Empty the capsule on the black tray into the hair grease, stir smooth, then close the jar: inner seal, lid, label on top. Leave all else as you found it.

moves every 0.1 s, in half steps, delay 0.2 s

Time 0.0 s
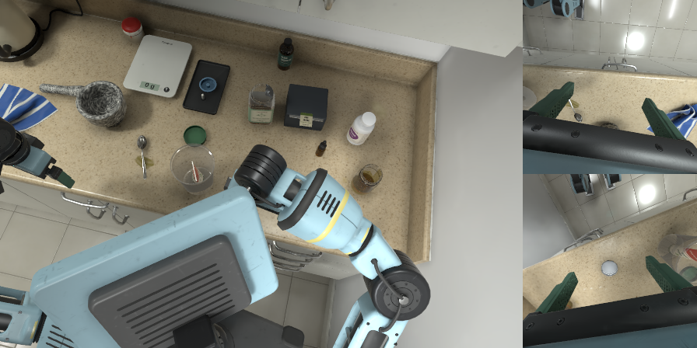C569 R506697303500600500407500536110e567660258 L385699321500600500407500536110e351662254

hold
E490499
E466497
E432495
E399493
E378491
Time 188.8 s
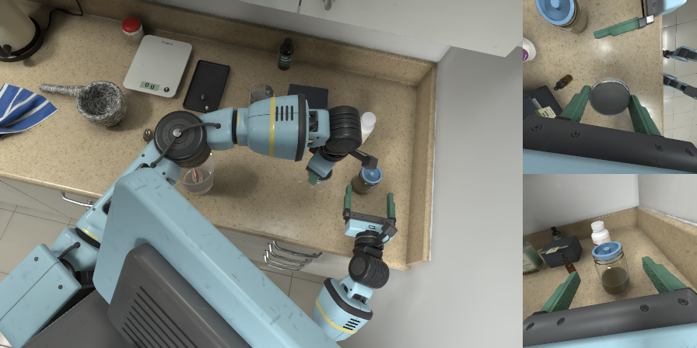C569 R582721323517518597599500483100e534744211 L548705329500600500437500422061e470657324

hold
hold
hold
hold
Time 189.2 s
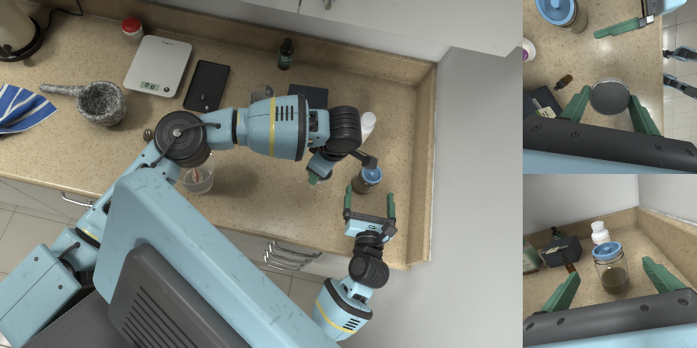C569 R582721323517518597599500483100e534744211 L548705329500600500437500422061e470657324

hold
hold
hold
hold
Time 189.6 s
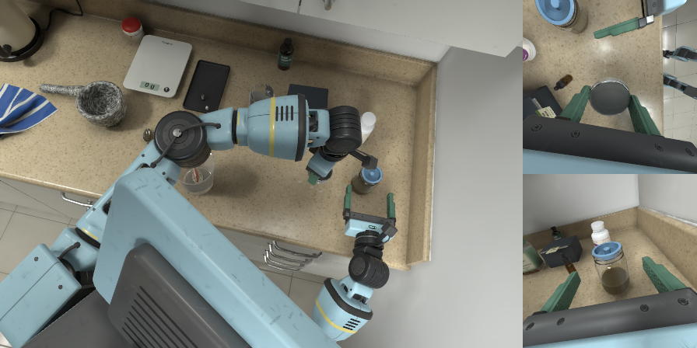C569 R582721323517518597599500483100e534744211 L548705329500600500437500422061e470657324

hold
hold
hold
hold
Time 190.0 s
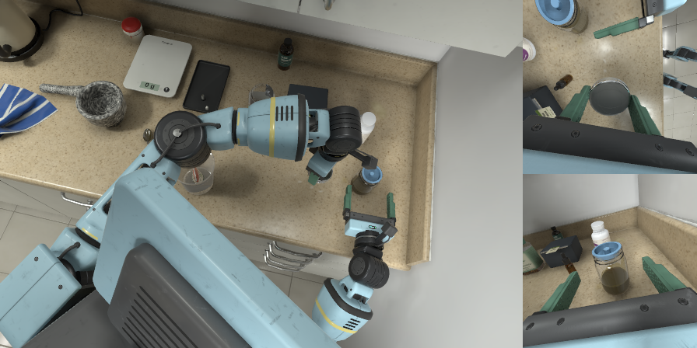C569 R582721323517518597599500483100e534744211 L548705329500600500437500422061e470657324

hold
hold
R502510511
R503524524
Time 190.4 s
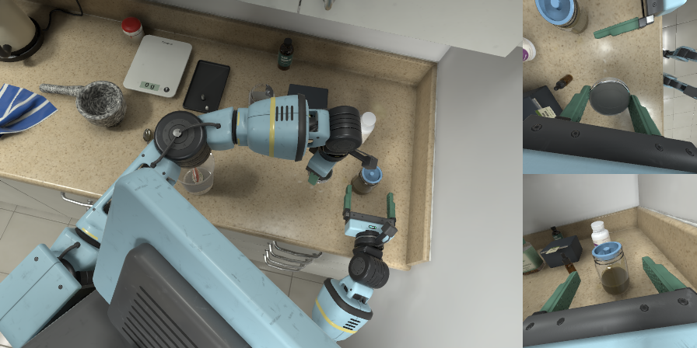C569 R582721323517518597599500483100e534744211 L548705328500600500437500422061e470657324

R505532538
R505532547
R508526550
R508522547
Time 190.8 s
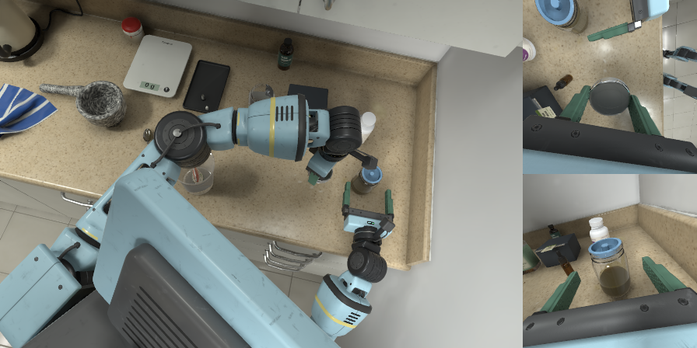C569 R583726329517518597599500483100e535742215 L548705328500600500437500422061e470657324

R506514533
R503508519
hold
R501500501
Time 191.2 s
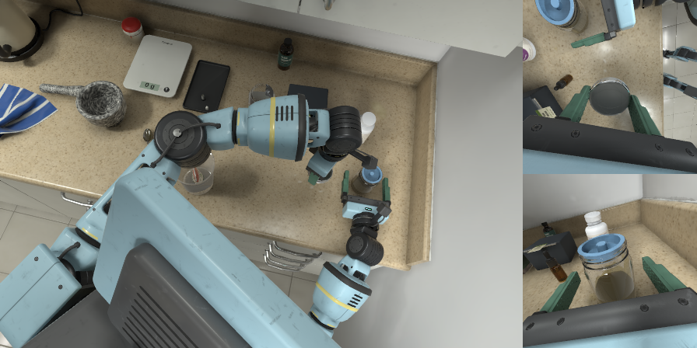C569 R584731337516518597599500483100e537738220 L548705329500600500437500422061e470657324

hold
R500500500500500500460
R500500500500500500460
R500500500500500500460
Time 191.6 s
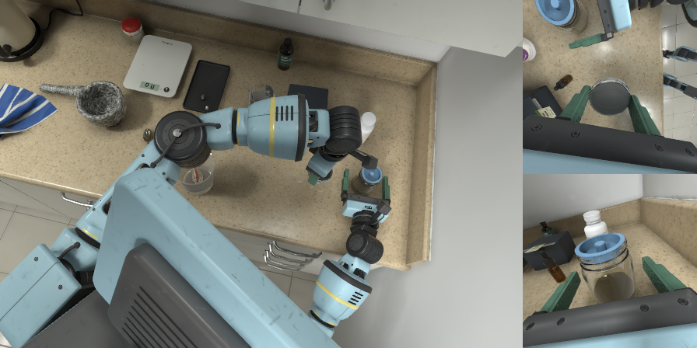C569 R584731338517518597599500483095e537738220 L548705329500600500437500422061e470657324

R500500500500500500460
R500500500500500500460
R500500500500500500490
R500500500500500500490
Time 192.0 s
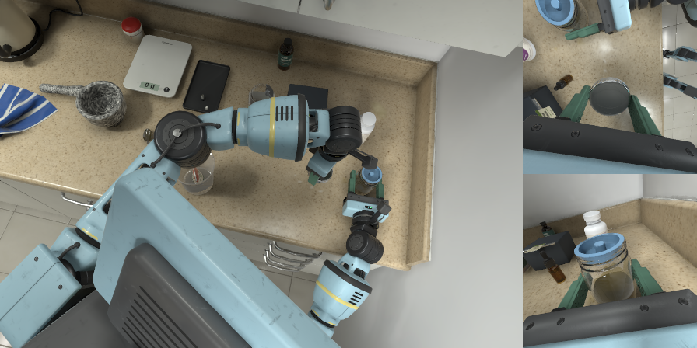C569 R584731338517518597599500483064e537738220 L548705328500600500437500422061e470657324

R500500500500500500490
hold
hold
hold
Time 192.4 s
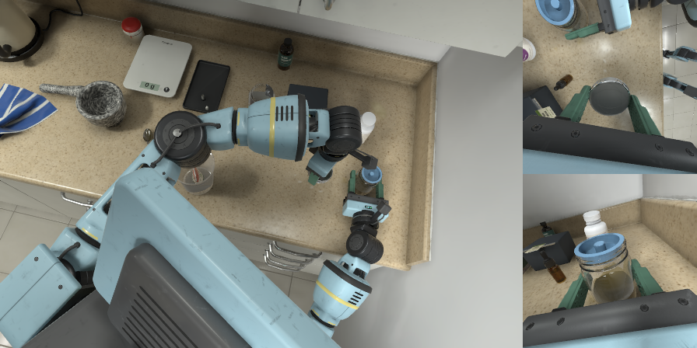C569 R584731338517518597599500483064e537738220 L548705328500600500437500422061e470657324

hold
hold
hold
hold
